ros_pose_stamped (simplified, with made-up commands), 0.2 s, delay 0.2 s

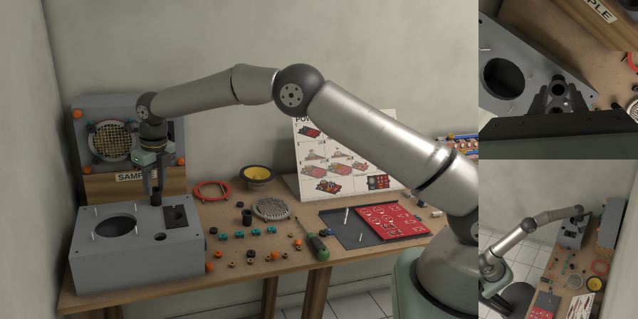R 741 -110 172, 5 -1 -100, -28 -96 0, 37. Base. Camera 295 597 670, 26 -85 -45, -95 -31 4
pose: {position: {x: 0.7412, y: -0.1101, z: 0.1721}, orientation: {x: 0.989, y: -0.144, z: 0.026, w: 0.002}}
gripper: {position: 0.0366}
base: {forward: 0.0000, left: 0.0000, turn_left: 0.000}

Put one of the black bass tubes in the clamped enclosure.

pose: {position: {x: 0.7411, y: -0.1101, z: 0.1423}, orientation: {x: 0.989, y: -0.144, z: 0.027, w: 0.002}}
gripper: {position: 0.0266}
base: {forward: -0.0001, left: 0.0000, turn_left: 0.000}
